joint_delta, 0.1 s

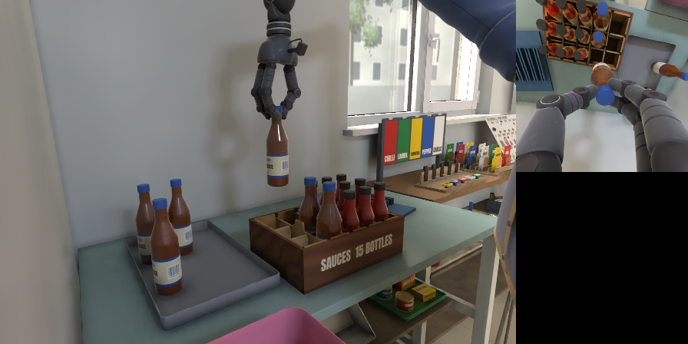R joints 140 31 -116 117 -71 36 104, 638 -106 373, 4 2 -100, 35 94 3, 13, tips 0 -18 175, 15 18 177, -15 18 177. Torso joints 573. Base. Camera 261 600 387, 52 -83 -21, -85 -52 -4

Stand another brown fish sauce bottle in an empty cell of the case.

R505519501546519493531487t500523489i500481492m500482493
